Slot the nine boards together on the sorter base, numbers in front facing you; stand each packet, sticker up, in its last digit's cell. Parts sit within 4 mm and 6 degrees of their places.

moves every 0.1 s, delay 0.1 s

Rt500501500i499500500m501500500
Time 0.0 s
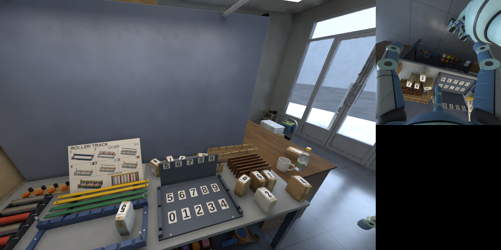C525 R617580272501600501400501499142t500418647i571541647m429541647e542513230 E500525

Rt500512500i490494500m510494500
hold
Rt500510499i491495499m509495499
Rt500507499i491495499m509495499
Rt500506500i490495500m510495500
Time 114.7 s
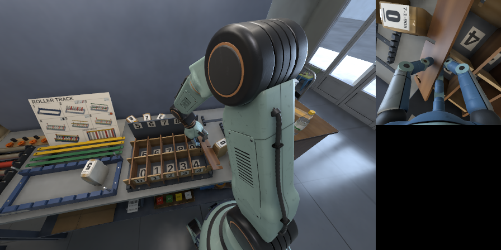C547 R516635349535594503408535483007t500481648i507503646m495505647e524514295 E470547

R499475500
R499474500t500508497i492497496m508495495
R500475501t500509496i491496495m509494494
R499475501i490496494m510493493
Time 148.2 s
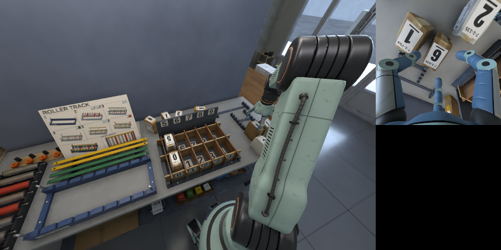C547 R602627379509599504407510464079t500452647i541524646m459524646e562521311 E470547

R501516498500499499500
R501514499
R501513500
R500512500
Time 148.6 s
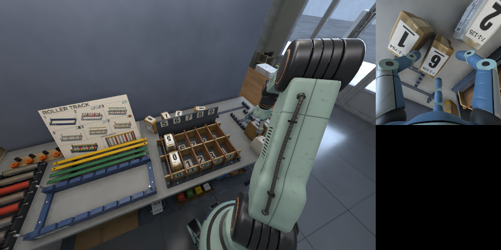C547 R602634378511599504408511463079t500453647i541524646m459524646e562522313 E470547

R500507500
hold
hold
Rt500506500i495497500m505497500
Rt500512500i490494500m510494500
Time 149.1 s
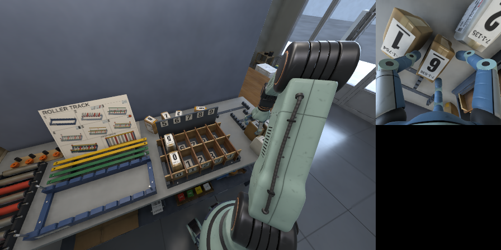C547 R602636378511599504408511463079t500452647i541524646m459524646e563524314 E470547

Rt500512500i490494500m510494500
Rt500511500i490494500m510494500
Rt500502499i498498499m502498499
Rt500506498i495496498m505496498
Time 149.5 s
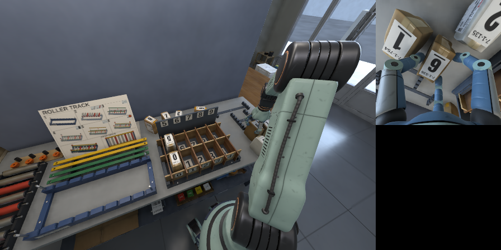C547 R602636378511599504408511463062t500461648i533520647m467520647e563524314 E470547

R500498500t500509497i491494497m508494497
R499487500
R497473500t500512497i491493497m510492497
R488463498i492493498
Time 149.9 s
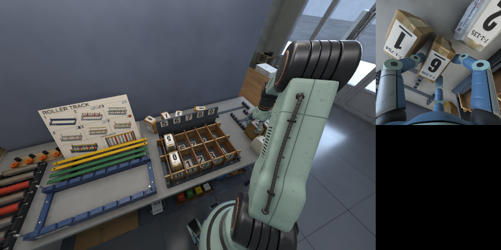C547 R602634378511599504408511463058t500461647i529520646m470520646e562523313 E470547

R477459496
R466463494
R458470493
R453477492
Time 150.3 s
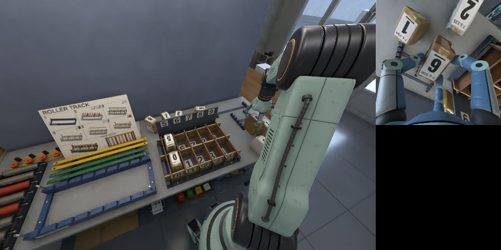C547 R593618376511599504408512463055t500461647i527519646m472519645e555515304 E470547

R451483491
R449488490
R449491490
R448493489
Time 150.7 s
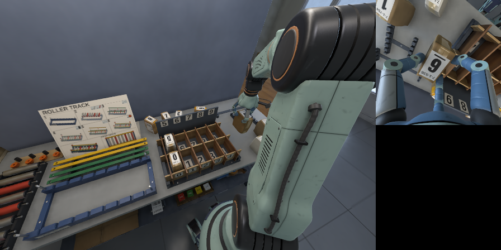C547 R571609372511599504408512463055t500461647i527519646m472519645e546510294 E470547

R448495489
R447496489500501501500
R448498489
R447499489
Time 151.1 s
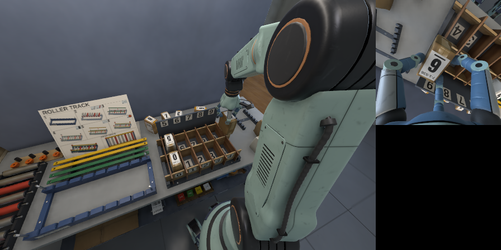C547 R546607366511599504407512464055t500461647i527519646m472519645e539507285 E470547

R447499488499500500500
R447499488i495492498m506493498
R449500488
R449501488
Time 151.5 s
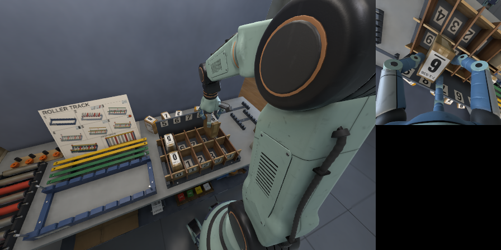C547 R525607361512599504407512464055t500461647i527519646m472519645e536506283 E470547

R448501488
R448501488500501501500
R451502488
R458504489
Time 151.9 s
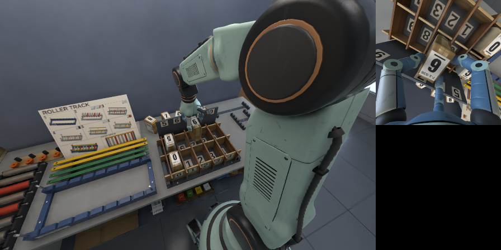C547 R503607355511599504407512465055t500461647i527519646m472519645e531507283 E470547

R470506492
R483504496
hold
hold
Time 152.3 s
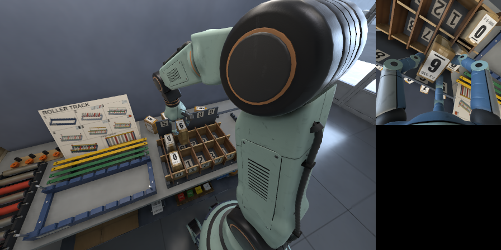C547 R489609351511599504407512465055t500461647i527519646m472519645e527509285 E470547

hold
R502510500500499501500
R504522499501499502500
R504532499
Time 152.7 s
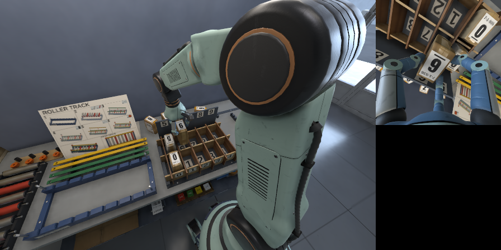C547 R489611351510599504407511465055t500461647i527519646m472519645e527509286 E470547

R502538500
R500537500
R499531500
R500522500
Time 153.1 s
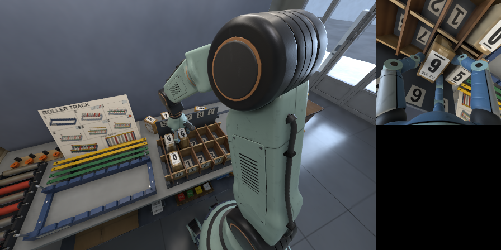C547 R490626351509600504407510465055t500461647i527519646m472519645e523512291 E470547

R501515499
R501508499
hold
hold
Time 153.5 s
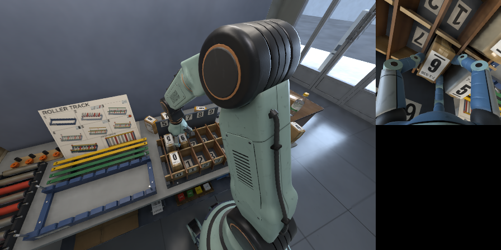C547 R490633351509600504407510464055t500461647i527519645m472519645e521514295 E470547

Ri495494498
Rt500507498i498496499m502495499
Rt500501499i505499500m495499500
Rt500496500i509502501m491502501
Rt500496500i510502501m490502501
Ri509502501m491503501
Ri504501500m496502500
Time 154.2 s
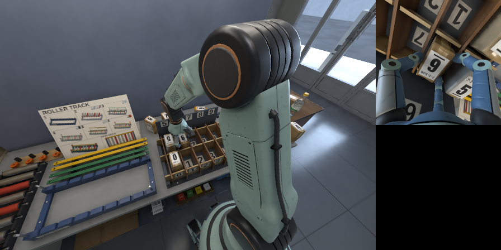C547 R490633351509600504407510465066t500458647i534521646m465520646e521514295 E470547

Rm499501500
Ri499500500m501500500
Rt500501500
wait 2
Rt500512500i490494500m510494500
hold
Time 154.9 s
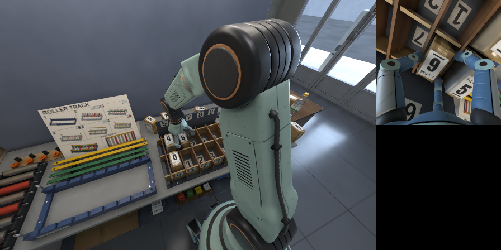C547 R490633351509600504407510465071t500457647i537521646m462521647e521514295 E470547

Rt500501500i499500500m501500500
Rt500502499i498497499m502498499
Rt500507497i494494497m506495497
Rt500509497i492493497m508493497
R500498500
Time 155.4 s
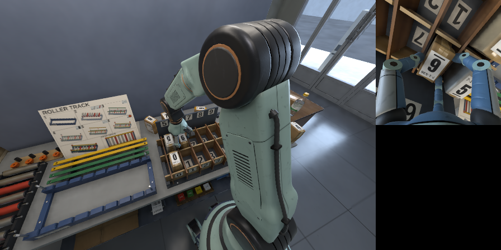C547 R490633351509600504407510465060t500460647i532520646m468519646e521514295 E470547

R500494500t500512498i492492498m508493498
R499493501t500511498i491493498m509494498
hold
R500499500
